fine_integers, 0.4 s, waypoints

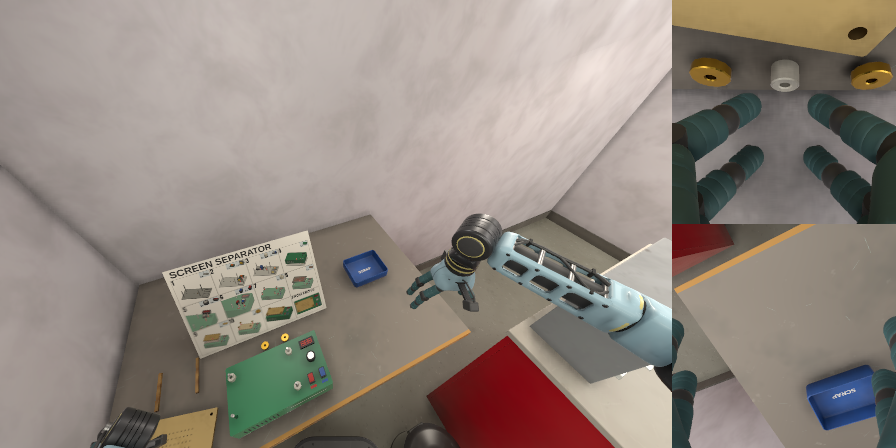R 418 -258 267, 0 0 -100, 0 100 0, 112, tips 19 -66 131, 19 66 131, -19 66 131, -19 -66 131. L 114 524 47, -27 62 -73, -92 -40 0, 26, tips 19 21 131, 19 -21 131, -19 -21 131, -19 21 131. Base. Head 0 43. Camera 135 0 785, 73 0 -68, 0 -100 0
41814,-25760,26700,35,-31413,11,11170,1857,-6593,13112,1857,6580,13117,-1857,6582,13116,-1857,-6581,13117,11413,52401,4691,-21782,14245,8543,2594,1850,2123,13125,1857,-2091,13096,-1857,-2088,13101,-1857,2071,13121,0,0,0,-4,7513

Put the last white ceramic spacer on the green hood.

41823,-25769,26693,36,-31422,12,11170,1857,-6583,13117,1857,6567,13123,-1857,6567,13123,-1857,-6567,13123,11166,52904,3668,-21781,14250,8532,2576,1851,2139,13127,1857,-2058,13104,-1857,-2125,13144,-1857,2108,13130,-2,2,-1,-6,7512
